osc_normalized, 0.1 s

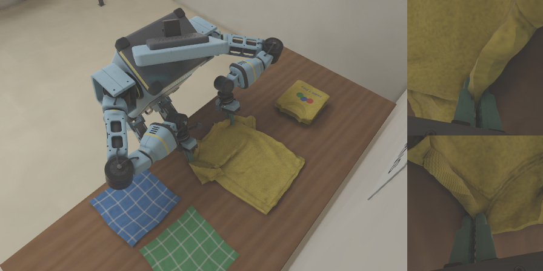R 383 -147 797, 35 1 -94, 94 0 35, 4. L 379 144 796, 34 -1 -94, -94 0 -34, 4. Base. Camera 879 -669 1903, -39 47 -79, 74 67 4

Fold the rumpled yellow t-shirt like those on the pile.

[-0.002, 0.000, 0.008, 0.005, -0.005, 0.001, 0.56, -0.003, -0.001, 0.012, 0.000, 0.000, 0.000, 0.57, 0.000, 0.000, 0.000]
